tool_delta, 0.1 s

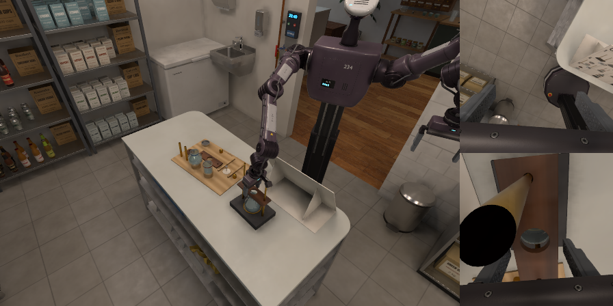R 103 936 832, -9 99 11, -77 0 -63, 71. L 684 553 655, 0 100 0, -88 0 48, 110. Base. Camera 1087, 0 65 76, 100 0 0

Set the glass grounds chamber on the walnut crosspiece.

R500500499500500500500 L499500500 B500500500
